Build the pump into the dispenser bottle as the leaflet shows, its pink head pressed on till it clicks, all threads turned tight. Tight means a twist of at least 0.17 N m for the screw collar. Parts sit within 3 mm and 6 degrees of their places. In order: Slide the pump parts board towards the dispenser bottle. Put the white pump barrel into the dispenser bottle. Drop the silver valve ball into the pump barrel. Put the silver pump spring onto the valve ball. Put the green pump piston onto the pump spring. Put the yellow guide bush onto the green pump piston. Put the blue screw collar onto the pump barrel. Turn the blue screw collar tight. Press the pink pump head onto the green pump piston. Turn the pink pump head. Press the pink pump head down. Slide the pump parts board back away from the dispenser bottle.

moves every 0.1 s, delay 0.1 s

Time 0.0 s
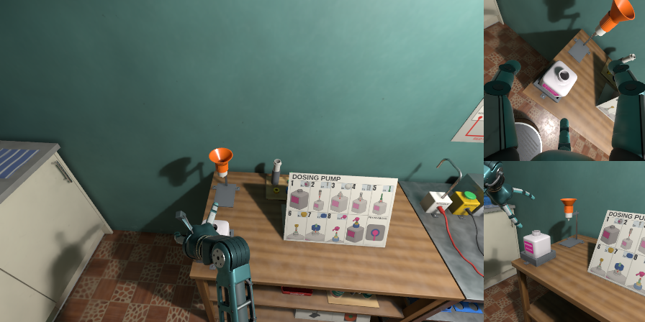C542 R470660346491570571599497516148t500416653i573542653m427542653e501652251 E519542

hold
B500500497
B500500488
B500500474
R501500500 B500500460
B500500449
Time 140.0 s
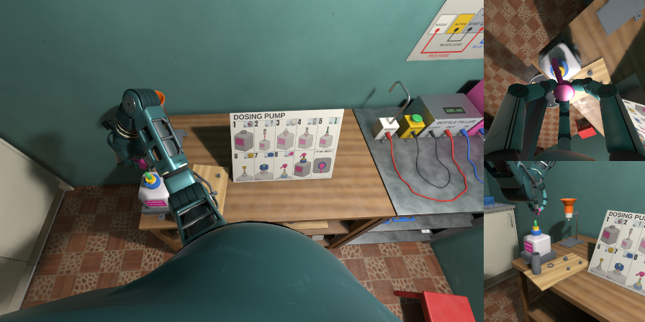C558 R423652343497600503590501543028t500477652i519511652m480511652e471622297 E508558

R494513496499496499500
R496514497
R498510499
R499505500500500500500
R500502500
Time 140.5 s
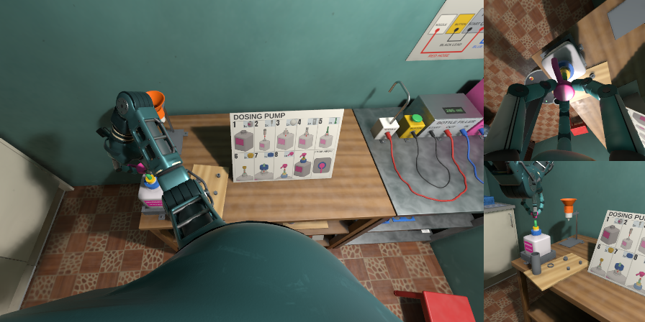C558 R420656342500600500587500550028t500477652i519511652m480511652e468621298 E508558

hold
hold
hold
R501502500500496500500
R501504501500492500500
R501505501499489500500
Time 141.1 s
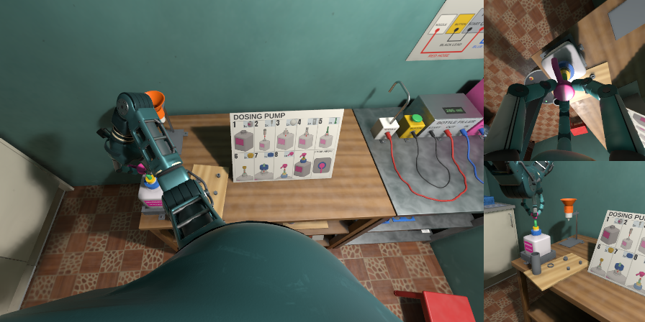C558 R420657342500600500586500552028t500477652i519511652m480511652e468621298 E508558

R500505501500490500500
R500507500500493500500
R500508499
hold
R500502500i470482480m530481479
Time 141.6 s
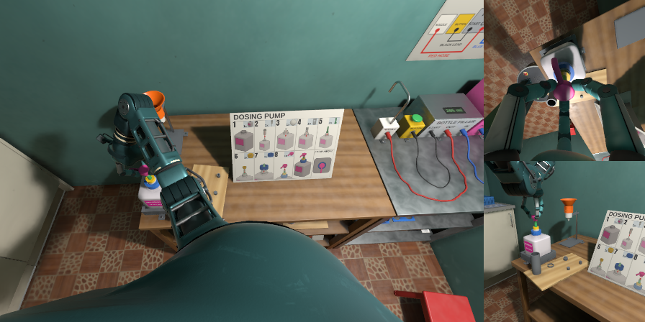C558 R421660342500600500578500563028t500477652i519511652m480511652e468619299 E508558

hold
hold
R499506500
R499510499
R499513499
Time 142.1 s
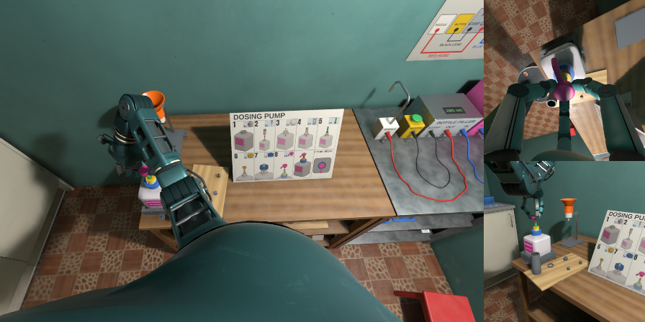C558 R420661342500600500578500563028t500477652i519511652m480511652e467619299 E508558

R500512500
R500514500i470482480m530481480
R500515500i470482480m530481480
R500512500499500500500i470482480m530481480
hold
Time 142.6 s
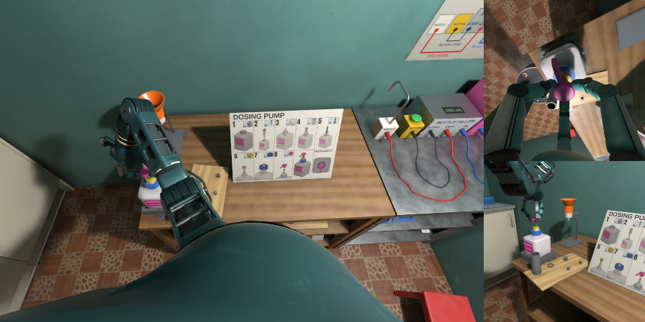C558 R419664343499600501578500563028t500478652i519511652m480511651e467620299 E508558

hold
hold
R500508500
R500505500
R500502500
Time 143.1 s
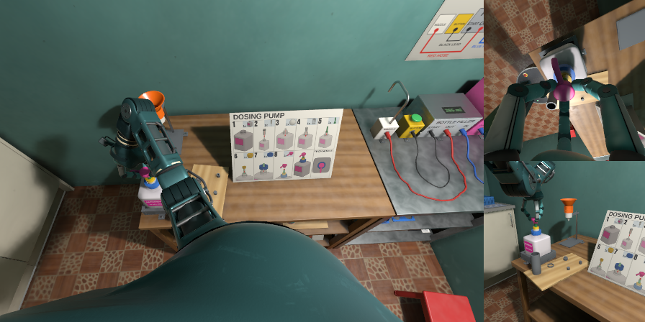C558 R420663343499600500578501563028t500478652i519511652m480511651e467620299 E508558

R500501500
R500500500i469482479m531482479
hold
hold
hold
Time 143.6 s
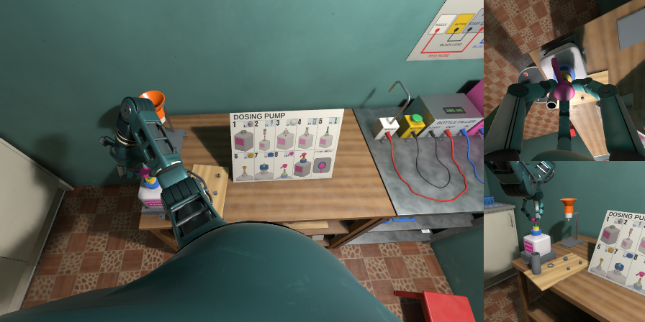C558 R420663342500600500578501563029t500477652i519511652m480511652e468620299 E508558

Rt500513494i483490491m517490491
Rt500501500i499500500m501500500
Rt500499500i501500500m499500500
Rt500499500i501501500m499501500
Rt500498500i501501500m499501500
Rt500498500i502501500m498501500
Rt500494500i505503500m495503500
Rt500495500i505503500
Rt500497500
hold
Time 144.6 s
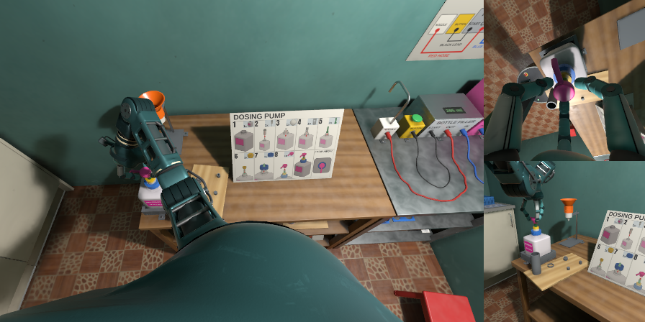C558 R420663342500600499578501563042t500470652i525514652m474515652e468620298 E508558

hold
hold
R500494499500501500500
R500487499501503499500
R500486499501509499500
R500490499500516500500
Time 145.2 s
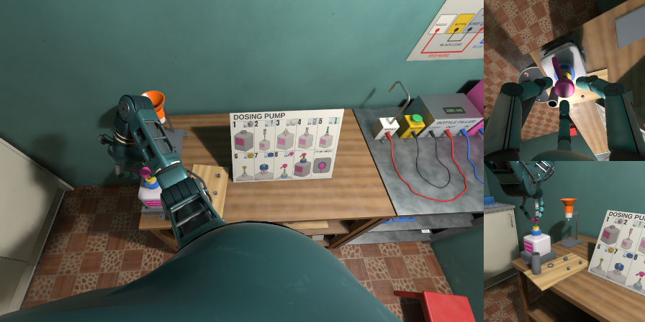C558 R420660342500600500580500560045t500469652i527515652m473516652e468620298 E508558

R501495500500530500500
R501498500500542500500
R501500499500549500500
R500500499500550500500
R499500500500550500500
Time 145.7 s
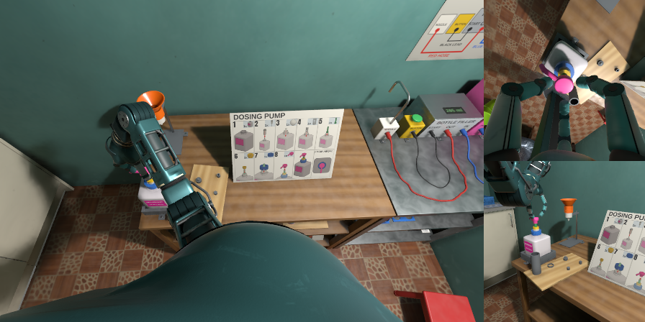C558 R420658342501600500600499500045t500469652i527515652m473516652e470626292 E508558

R499501500500548500500
R500504500501537500500
R500508499501524500500
R500511499500512500500
R500512500500506500500
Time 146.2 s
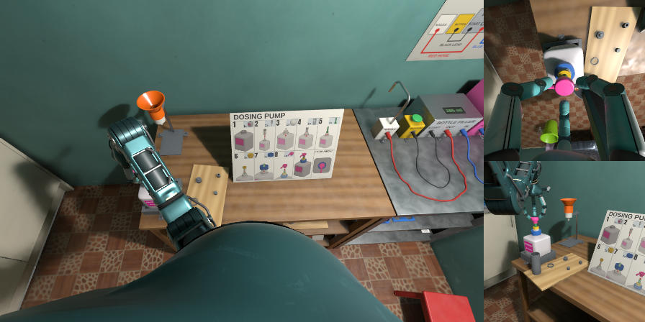C558 R420660342500600500580500440045t500469652i527515652m473516652e471631285 E508558

R500508500
hold
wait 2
Rt500504500i496498500m504498500
hold
Rt500504500i496498500m504498500
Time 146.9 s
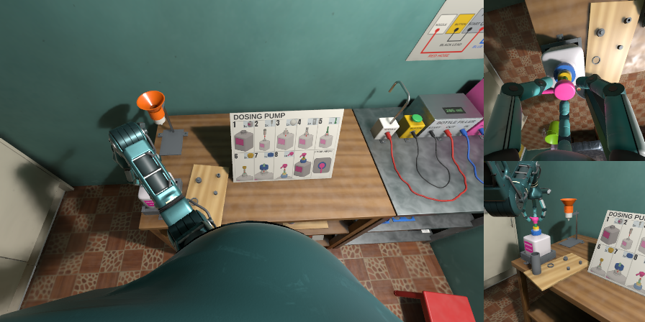C558 R420663342500600500578500438044t500470652i526515652m474515652e471632283 E508558

Rt500504500i496498500m504498500
Rt500504500i496498500m504498500
Rt500504500i496498500m504498500
Rt500499500i500500499m504498500
Rt500503499i495497498m504497498
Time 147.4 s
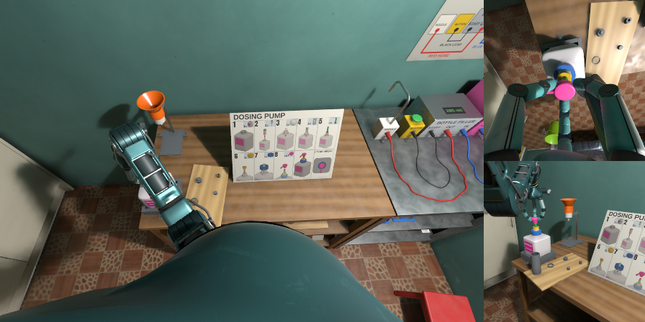C558 R420663342500600500578500438032t500476653i521512653m479512653e471632283 E508558

Rt500508496i490494495m509495495
Rt500509497
Rm508495496
hold
hold
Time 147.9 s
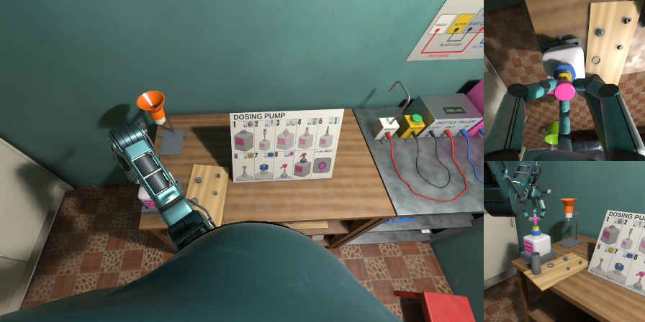C558 R420663342500600500578500438030t500476652i521512652m480511652e471632283 E508558

Rt500507497
hold
R500500500500496500500
R500500500500490500500
R501500500500480500500
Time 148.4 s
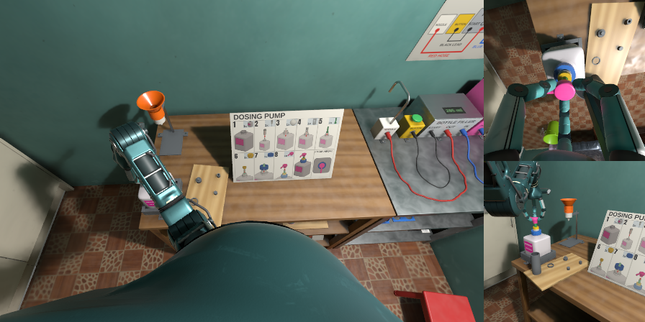C558 R420663342500600500581500441030t500476652i521512652m480511652e471632283 E508558

R501500500500468501500
R501500501500459500500t500508497i490494496
R500500501500452500500t500509497i489493495m510494496
R500500501500449500500t500510496i487492494m511493495
R500500501499448501500i487491494m512493495
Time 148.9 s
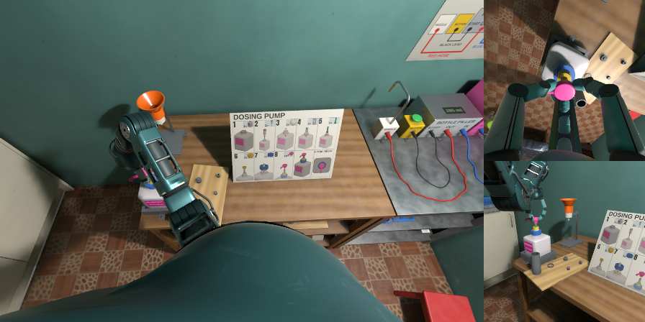C558 R420663342500600500600500502030t500477652i520512652m480511652e471629289 E508558

R499500500499454500500
R500500500500463500500t500510496i487492494
R500500500500476500500i487492494
R500500500499489500500
Rt500509496i489493495m510494495
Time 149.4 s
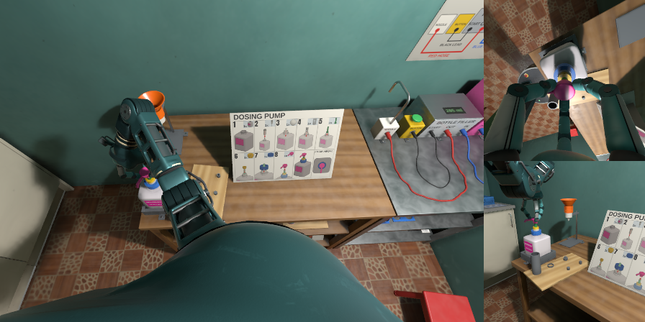C558 R420663342500600500578500562029t500477652i520512652m481511652e468621298 E508558

R500500500500500500500t500507497i491494496m508496496
Ri491494496
Ri491494497
Ri491494497m508495497
Rt500504499i496497499m504498499
